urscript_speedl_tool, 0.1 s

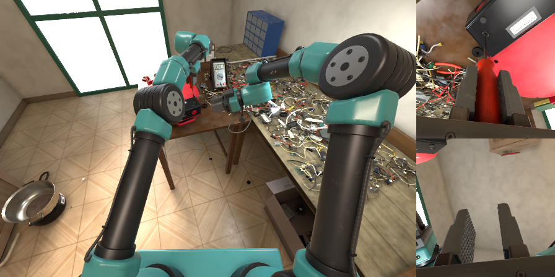R 29 458 595, -92 38 8, -8 0 -100, 29. L -86 460 798, 4 99 14, -92 -2 40, 21. Camera 739, 0 75 66, 100 0 0

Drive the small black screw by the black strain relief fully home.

speedl(in_tool([0.000, 0.000, 0.000, 0.00, 0.00, 0.00]), a=5) # right
rq_move(175) # right
speedl(in_tool([0.005, 0.002, -0.009, 0.01, -0.04, 1.40]), a=5) # left
rq_move(255) # left
